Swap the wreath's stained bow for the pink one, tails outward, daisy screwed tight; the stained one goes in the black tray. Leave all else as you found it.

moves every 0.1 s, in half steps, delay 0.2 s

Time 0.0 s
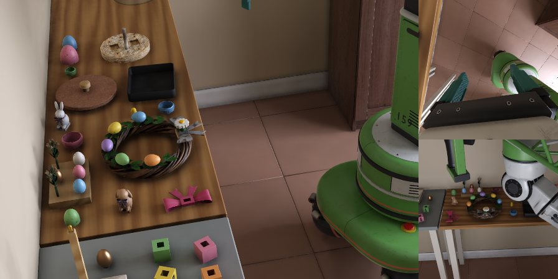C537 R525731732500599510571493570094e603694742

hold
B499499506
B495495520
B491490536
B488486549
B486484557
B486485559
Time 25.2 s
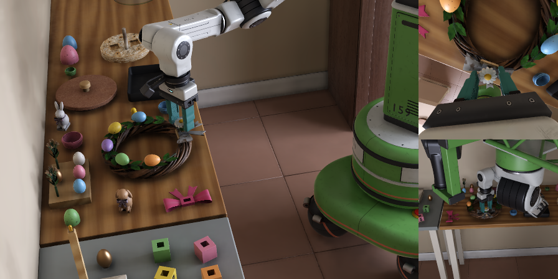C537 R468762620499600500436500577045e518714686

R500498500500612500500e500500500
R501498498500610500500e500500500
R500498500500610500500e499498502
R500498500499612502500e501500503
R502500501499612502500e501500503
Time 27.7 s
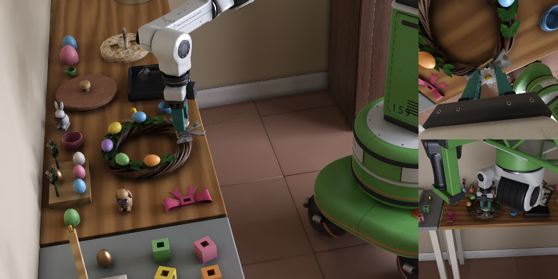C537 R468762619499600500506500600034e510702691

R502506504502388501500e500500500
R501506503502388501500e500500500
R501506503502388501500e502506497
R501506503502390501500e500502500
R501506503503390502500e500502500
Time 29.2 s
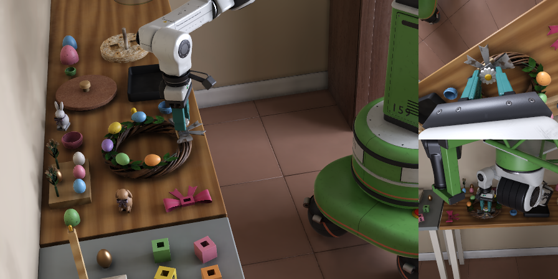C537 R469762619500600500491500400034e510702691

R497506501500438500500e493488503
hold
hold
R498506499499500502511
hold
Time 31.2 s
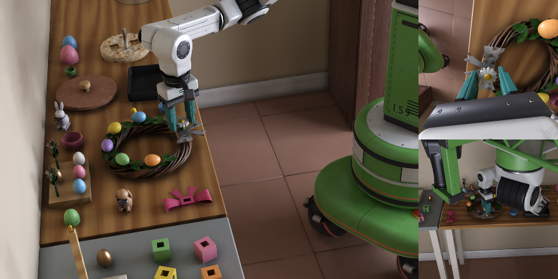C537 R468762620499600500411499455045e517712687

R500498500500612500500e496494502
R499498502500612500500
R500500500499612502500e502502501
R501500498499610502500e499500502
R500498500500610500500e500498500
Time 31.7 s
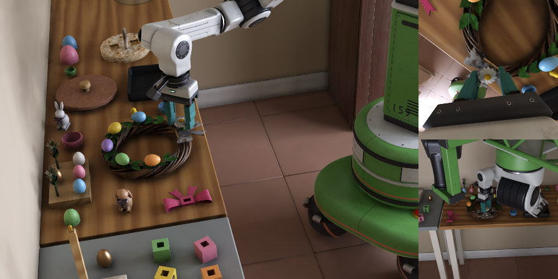C537 R468762620500600500416500554045e518714686

R500498500498612499500e500498500
R500498500500612500500e500500500
R500498500500612500500e500502500
R501498498500612500500e499498502
R500498500500612500500e499498502
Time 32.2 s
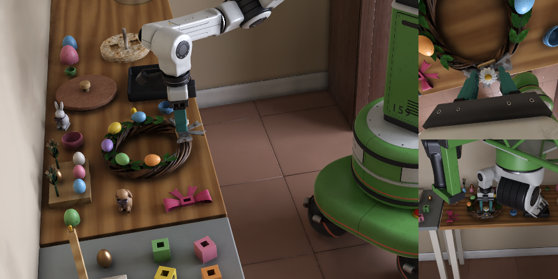C537 R468762620499600500503500600045e517714686

R500500500499610502500e502500501
R500500500499610502500e502500501
R500498500498612499500e500500500
R500498500498612499484
R500500500500582500500
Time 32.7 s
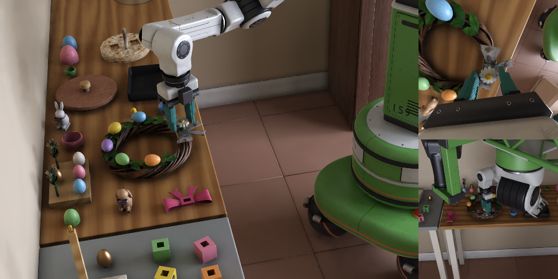C537 R468762619499600500582501557045e517713686

R500500500500538500500
hold
hold
hold
hold
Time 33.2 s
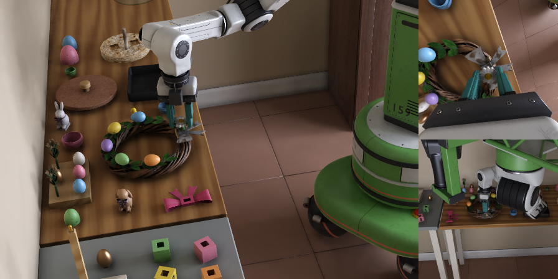C537 R468761619499600500600501492035e519715684

R500502500500470500494e482474517
R500504500500426500500
R500506500502398501500
R500506500502390501500e485476512
R500506500502388501500
R500506500502388501500e486476510
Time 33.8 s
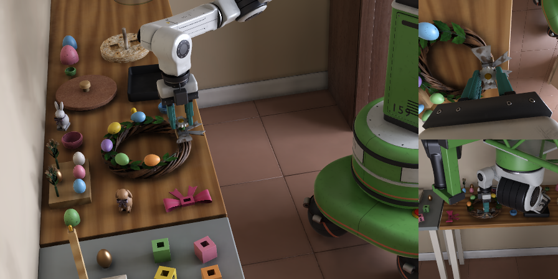C537 R468761619499600500593501536035e514708688

R500506500502388501500
R500506500502386501500e489480505
R500506500502386501500e501502498
R498506499502388501500e499502497
R498506499503388499500e501504496
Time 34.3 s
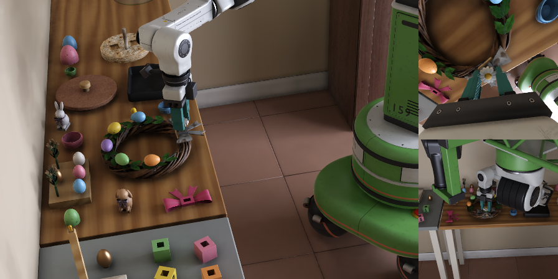C537 R468761619499600500516500599035e510702691

R498506499502386501500e499502497
R500506500502386501500e501504498
R500506500502388501500e498498499
R501506498502388501500e499500497
R501506498502388501500e502504497
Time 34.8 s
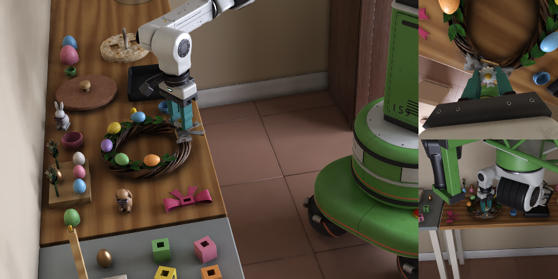C537 R468761620500600499423500564035e511702691

R501506498502386501500e501502496
R501506498502386501500e499502497
R501506498502388501500e498500499
R501506498502388501500e504506498
R501506498502386501500e502500501
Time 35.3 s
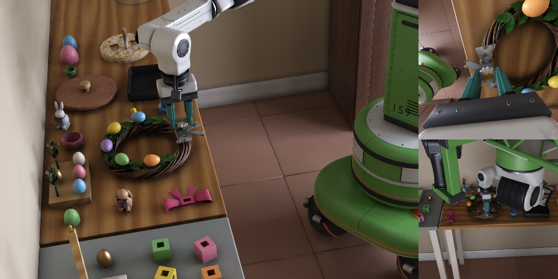C537 R468761620500600500403500477035e510702691

R501506498500386500500e503504499
R503506499500388500500e502504501
R503506499500388500500e503506499
R503506499500386500500e499496502
R503506499500386500500e492482504
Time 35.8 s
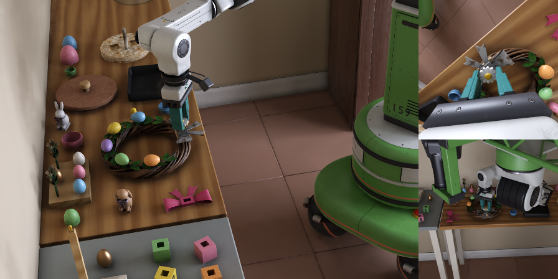C537 R468761620499600500480500402035e510702691

R503502499500416500500
R502494501502460501500
R502486501e497498501
R503478499e501504498
R501482498e501504498
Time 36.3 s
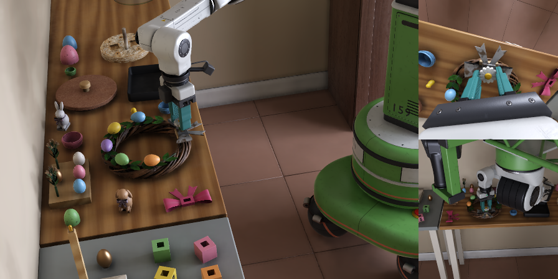C537 R468761619499600500555500417035e508698692

R500492500
hold
hold
R489498498498510499500
R476500493498524499500
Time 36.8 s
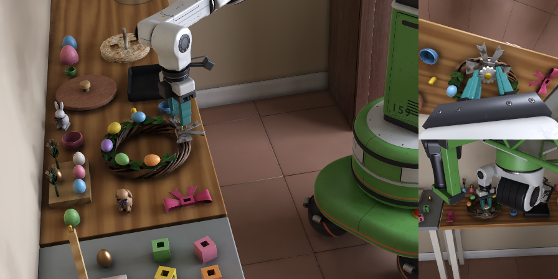C537 R468758619499600500557501418035e509698692

R457504488500540500500
R445510485500554500500e488502456
R442526486500562500500e492510451
R448546487500562500500e494514451
R455558489500558500500e498514453
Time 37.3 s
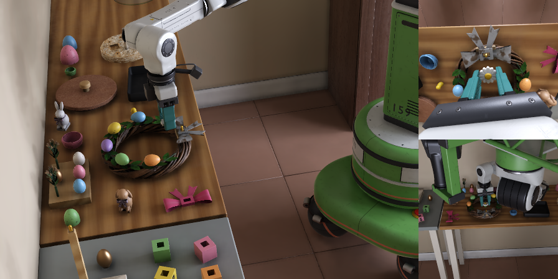C537 R458759617500600500526500403035e506698686

R463560490499550502500e501514455
R476552493499536502500e503512466
R485538497499522502500e503510478
R493522500
R498510499500502500500
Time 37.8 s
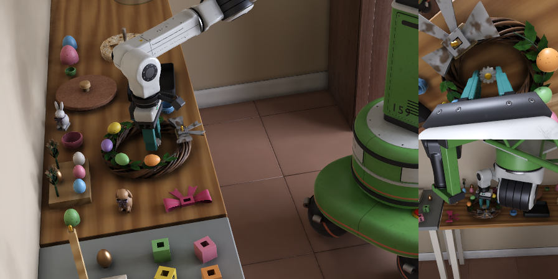C537 R448774614501600500482500402035e505701673

R500504500
hold
hold
R500504500500500500515
hold
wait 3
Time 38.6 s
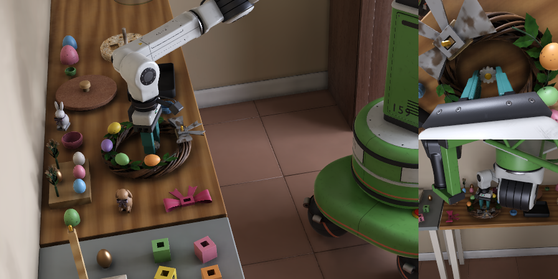C537 R448775614501600500479500402035e505702672

hold
hold
hold
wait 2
R502488501500506500500
R503476499500516500500
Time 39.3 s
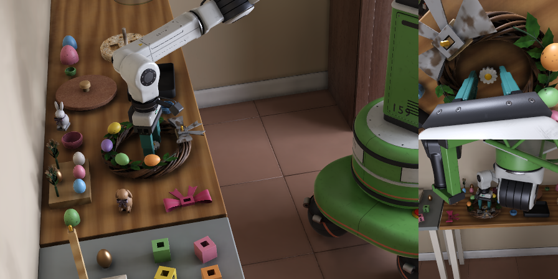C537 R448776614501600500479500402050e506702671

R506460502494532498500
R517448504483546493495e513512542
R531444508469558484500e533534558
R544448510457566474491e553554564
R553458514448568466500e572568562
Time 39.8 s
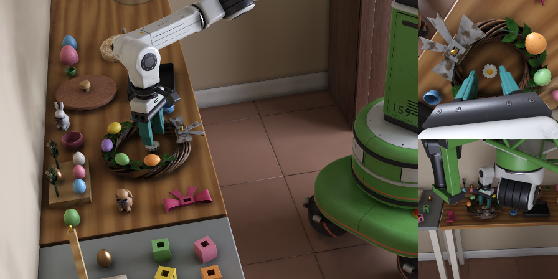C537 R450766615503600490453493412050e507702677

R558468514446568459500e586578548
R556478513448560451500e585574528
R549486513454550450500e576562512
R537490510468536462500e554540509
R524492507481520475500e530518513
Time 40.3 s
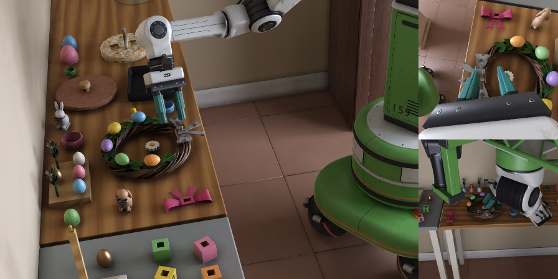C537 R463757618514583446411487456041e526720690

R512496503489508488500e512504511
hold
hold
hold
hold
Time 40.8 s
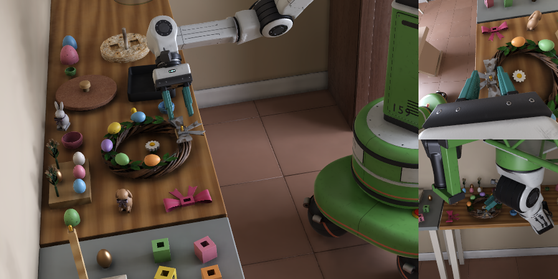C537 R469756619518568429403499475041e534725693

R499506497
R501516496501500498500
R500524493
R500530493
R499528494
R501522496
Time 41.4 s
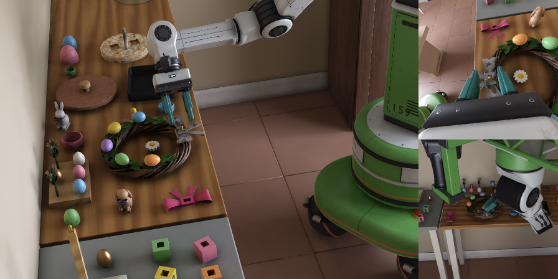C537 R468760618519569430403500474041e533725692

R502514497
R501508498
hold
hold
R500500500500502500481
